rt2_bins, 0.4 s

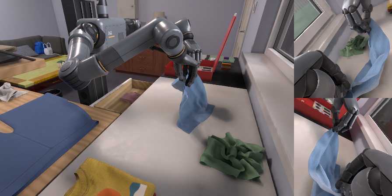R 583 -264 952, 4 7 -100, 47 88 8, 0, tips 15 52 118, 24 52 123, 6 58 126, -13 50 121. L 582 -58 957, 7 -9 -99, -69 72 -11, 0, tips 16 -51 119, 24 -56 124, 6 -58 125, -13 -52 121. Base. Camera 670 -877 1199, -32 82 -47, 93 37 0

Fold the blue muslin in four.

0 138 148 146 130 127 116 255 128 128 128 128 128 128 128 128 128 128 128 128 140 151 146 126 127 132 255 128 128 128 128 128 128 128 128 128 128 128 128 128 128 128
